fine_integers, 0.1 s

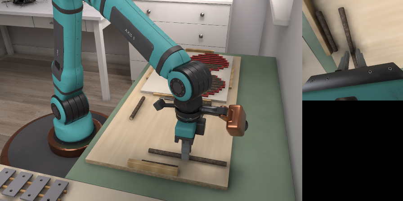R 496 -527 41, 0 0 -100, 34 94 0, 22. Camera 372 -1155 603, 4 85 -52, 100 -6 -2
49647,-52725,4077,5453,30926,17,2200

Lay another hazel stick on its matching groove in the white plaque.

49709,-52712,3316,5443,30926,20,2200
